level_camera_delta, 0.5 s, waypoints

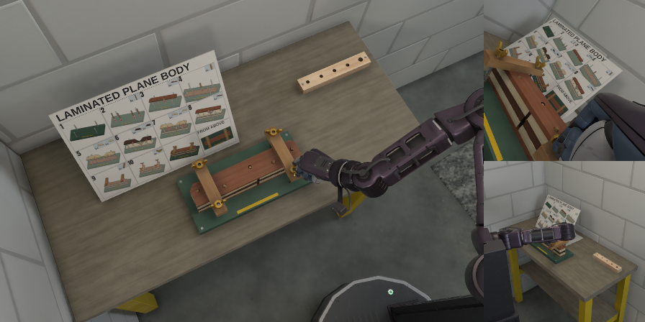R 154 1041 358, -29 95 10, -78 -29 55, 0, tips 18 37 67, 15 39 104, 5 36 63, -9 34 55, -19 33 51. Base. Camera 1177, 1 94 35, 100 -1 0

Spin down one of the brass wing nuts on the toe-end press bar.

R480501532500499500500t500501500i499503501m500500500r500500500l500500500 B500500500
